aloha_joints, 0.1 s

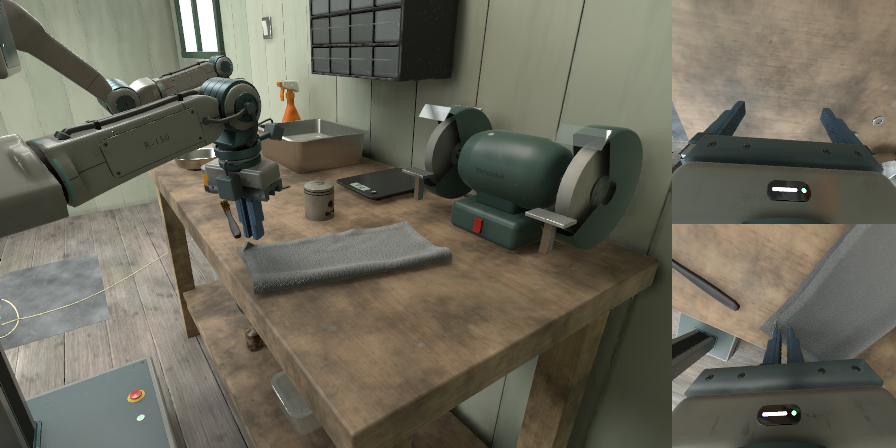R joints -4 49 114 52 -94 -13, 435 -438 49, 10 7 -99, 52 -85 0, 7. L joints 42 22 63 17 -106 -10, 685 463 66, 0 0 -100, 0 -100 0, 110. Torso joints 847. Camera 230 -1034 327, 48 78 -40, 85 -53 -1
[0.727, 0.387, 1.094, 0.297, -1.847, -0.180, 1.00, -0.078, 0.859, 1.997, 0.908, -1.648, -0.223, 0.06, 0.847]

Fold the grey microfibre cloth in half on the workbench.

[0.727, 0.387, 1.094, 0.297, -1.847, -0.180, 1.00, -0.080, 0.822, 1.955, 0.872, -1.632, -0.265, 0.09, 0.847]
